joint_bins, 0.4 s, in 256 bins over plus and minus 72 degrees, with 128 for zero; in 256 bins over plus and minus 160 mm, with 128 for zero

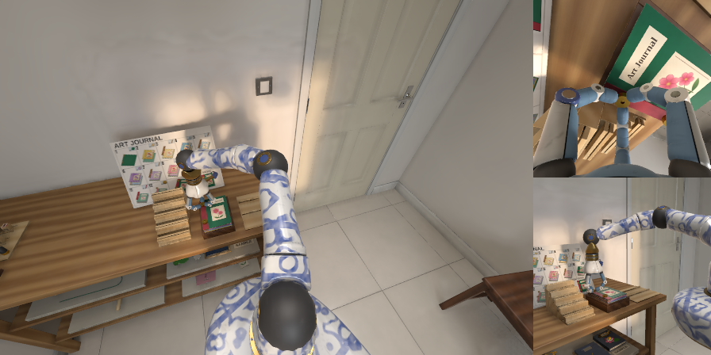R joints -139 -73 -112 79 -69 73 -126, 614 -61 882, 0 -1 -100, -92 39 -1, 18, tips 0 -15 132, 14 7 133, -16 10 133. Torso joints 574. Base. Camera 3 98 1602, 55 -46 -70, -65 -76 0

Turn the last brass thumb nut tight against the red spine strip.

124 136 116 128 139 120 214 1 128 130 125 123 125 123 136 123 123 128 128 128 128
